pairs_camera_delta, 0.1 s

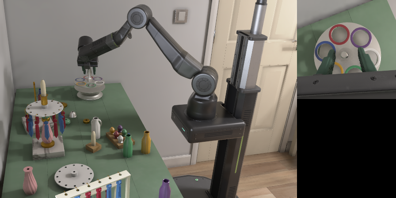R -341 -157 1960, -5 57 82, 100 5 3, 46. Base. Camera 867, 6 -90 -43

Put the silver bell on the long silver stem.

position x=+0 y=-4 z=-4 | base forward=+0 left=+0 turn_left=+0.0
